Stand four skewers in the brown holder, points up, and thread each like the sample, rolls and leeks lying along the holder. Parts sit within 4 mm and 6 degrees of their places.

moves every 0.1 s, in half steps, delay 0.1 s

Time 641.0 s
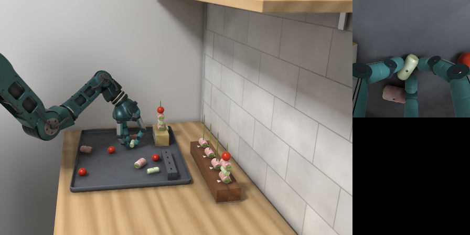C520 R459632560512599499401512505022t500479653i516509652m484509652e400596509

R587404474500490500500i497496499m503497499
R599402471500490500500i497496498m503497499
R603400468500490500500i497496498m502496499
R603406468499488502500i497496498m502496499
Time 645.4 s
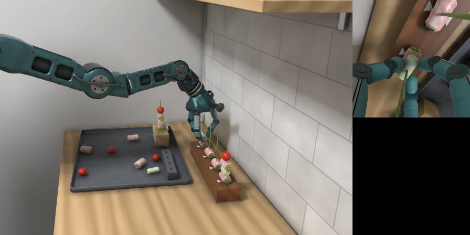C520 R522619542508600502402509482022t500479653i516509653m483510652e441563506

R500500500t500499499i502501499m498501499
Rt500499500i502501500
Rt500498500i503502500m497502500
Rt500495499i506504500m494503500
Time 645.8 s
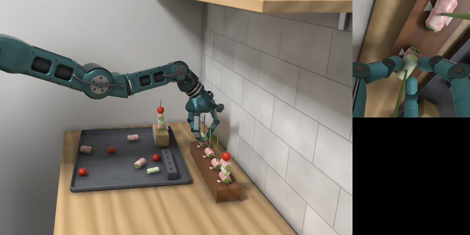C520 R521619542509600502402509482026t500477653i517510652m482510652e441563506

Rt500496499m495503501
hold
hold
R500492500t500495500i505503500m495503500
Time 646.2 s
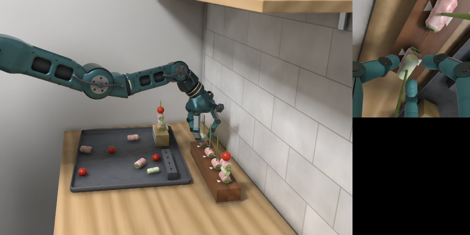C520 R521619542509600502402509482037t500472652i523513652m477513652e441563506

R500478500i505503500m495503500
R500452500
R500426500
R498408499
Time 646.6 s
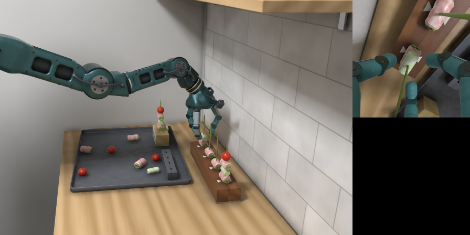C520 R522614542509600502402509482047t500468652i527516652m473516652e441563506

R492404497499502502500
R477408492499508502500
R455426484499516502500
R424472473500528500500
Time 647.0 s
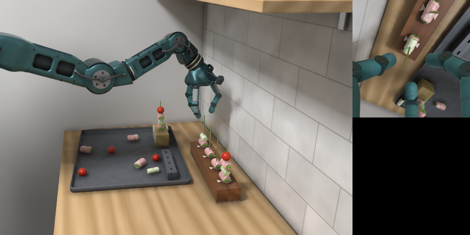C520 R519594541509600502402509484048t500467652i528516652m472516653e442560507

R400522466500536500500
R383566462499540502500
R378588459499542502500
R378600456497544501500
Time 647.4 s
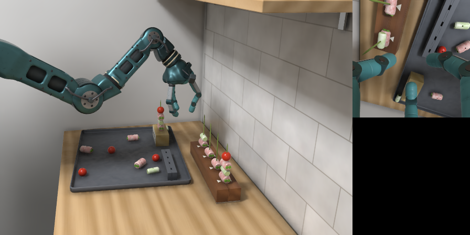C520 R500596534510599501401510508048t500467652i528516652m472516653e431577506

R381602458497544501500
R398598465499536502500
R420588472499528502500
R450564481497520501500
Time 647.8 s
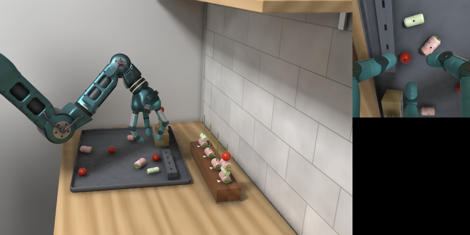C520 R476616526510599498408510537048t500467652i528516652m472516653e410596499

R473538489
R491516496499504502500
hold
R500500500499500502500
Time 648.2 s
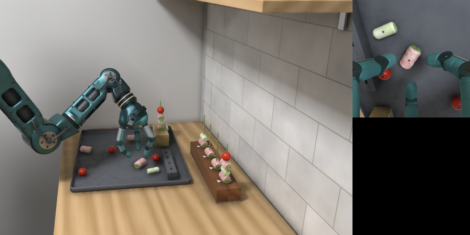C520 R468625523510599496412511546048t500467652i528516652m472516653e403601495

hold
hold
R499508502
R501520503
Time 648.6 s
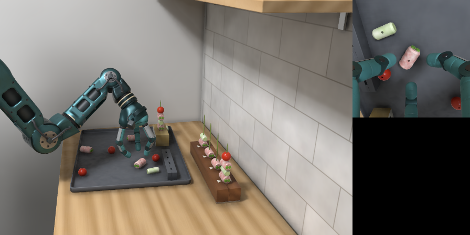C520 R468625523509599496412510545048t500467652i528516652m472516653e403601496

R499532504
R499538504
R498536503
R499528502500500500500t500503500i498499500m503499500
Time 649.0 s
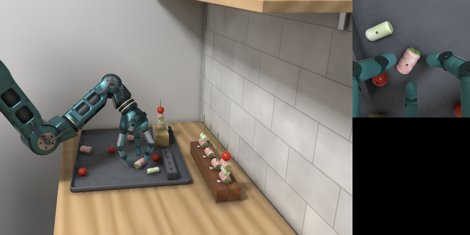C520 R468631524509599495412510545048t500467652i528516652m472516653e402602495

R500516500t500508500i493496500m507496500
R500508500t500512500i490494500m511494500
Rt500512500i490494500m511494500
Rt500506500i493496500
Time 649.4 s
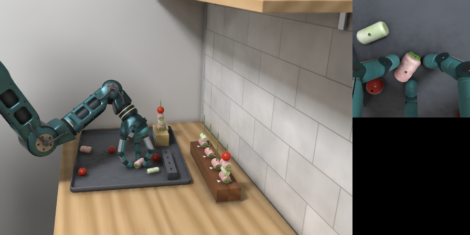C520 R468636524509599495412510545035t500474653i523513652m477513653e401602494

Rt500503498i497498498m504498498
R501502498t500504497i497498497m504498497
R503500499m502499497
R506490502500498500500i499499499
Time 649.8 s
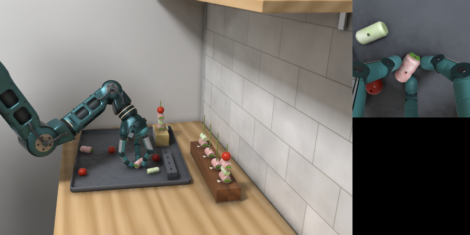C520 R468636524509599495412510545029t500476653i520511652m481511653e400602494

R514474505500496500500m501499499
R534446514500486500500
R558418522500476500500
R579402529500470500500
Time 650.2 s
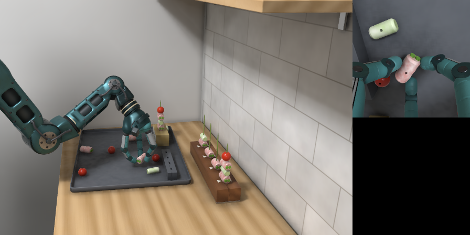C520 R472630526509599496409510541029t500476652i520511652m481511652e404600496

R593398534500464500500
R598396537500460500500i499498499m501498499
R598396537500460500500i499498499m501498499
R596408536500460500500i499498499m501498499
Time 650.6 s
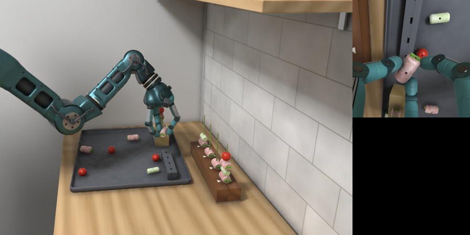C520 R490609533509600498402510517029t500476652i520511652m481511652e421587504

R595428535501462498500i500498500m501498500
R585458531501466498500i500498500m501498500
R570484525503472499500t500504498i500498500m500498500
R544498517503482499500i499497499m501498499
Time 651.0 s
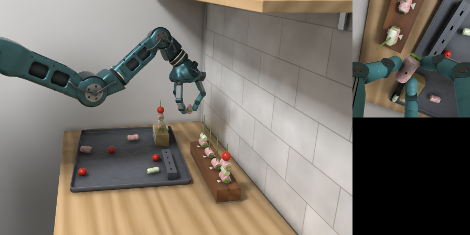C520 R510593540509600500401509489029t500476652i520512652m481511652e437567508

R520500509501492498500i499497499m501498499
R507502504i499497499m501498499
Ri500498500m500498500
R500502500501500498500i500498500m500498500
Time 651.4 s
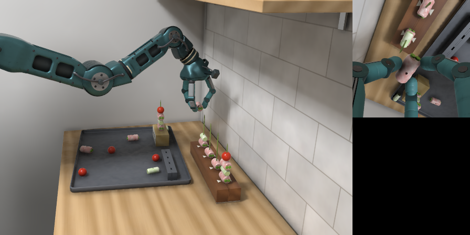C520 R517593542509600501402509480029t500477652i520511651m481511652e441561508

Ri500497500m500498500
R500500500i499497499m501498499
Ri499497499m501498499
R503502499i500497499m500498499
